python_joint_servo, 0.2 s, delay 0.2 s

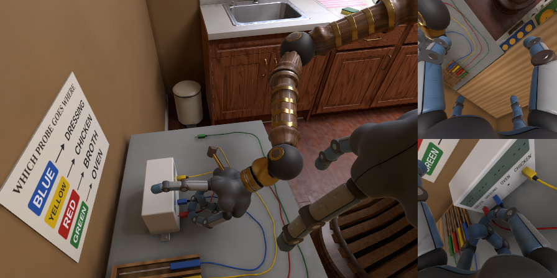R joints 24 67 -99 89 12 -71 -93, 890 -25 914, 80 -6 -59, -59 5 -81, 96, tips 0 -142 158, 10 4 175, 0 -26 114, -9 3 174. L joints 47 97 -79 106 100 -98 59, 658 198 1189, 1 -2 -100, -100 2 -1, 195, tips 0 110 179, 110 0 179, 0 -110 179, -110 0 179. Torso joints 362. Camera 875 302 1505, -10 -70 -70, -98 19 -5
right.servo_j([0.419, 1.174, -1.722, 1.545, 0.217, -1.236, -1.627])
right.gripper.move(0.096)
right.move_thumb(0.000, -0.142, 0.158)
right.move_index(0.010, 0.004, 0.175)
right.move_middle(0.000, -0.026, 0.114)
right.move_ring(-0.009, 0.003, 0.174)
left.servo_j([0.815, 1.696, -1.373, 1.845, 1.740, -1.703, 1.038])
left.gripper.move(0.195)
left.move_thumb(0.000, 0.110, 0.179)
left.move_index(0.110, 0.000, 0.179)
left.move_middle(0.000, -0.110, 0.179)
left.move_ring(-0.110, 0.000, 0.179)
torso.move(0.362)

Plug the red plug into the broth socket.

right.servo_j([0.415, 1.179, -1.716, 1.514, 0.222, -1.210, -1.638])
right.move_index(-0.004, -0.001, 0.166)
right.move_ring(0.005, 0.000, 0.166)
left.servo_j([0.812, 1.695, -1.375, 1.841, 1.739, -1.703, 1.036])
